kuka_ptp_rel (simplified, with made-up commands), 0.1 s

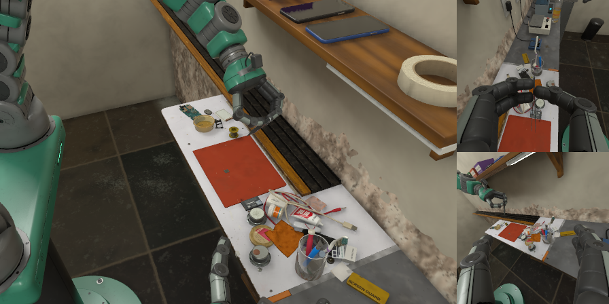R joints 37 11 24 21 27 29 -12, 542 -476 302, 59 75 -30, 70 -66 -28, 126, tips 0 -75 146, 12 74 147, -12 74 147. L joints 1 8 -13 25 -90 -20 158, 654 -109 273, 29 -73 -62, -94 -33 -5, 0, tips 0 10 129, 12 -6 130, -12 -6 130. Camera 431 -730 761, 16 74 -65, 98 -22 0

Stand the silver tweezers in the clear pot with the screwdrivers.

L: PTP_REL {A1 -4.00, A2 0.78, A3 3.23, A4 0.62, A5 8.00, A6 0.74, A7 -10.10}
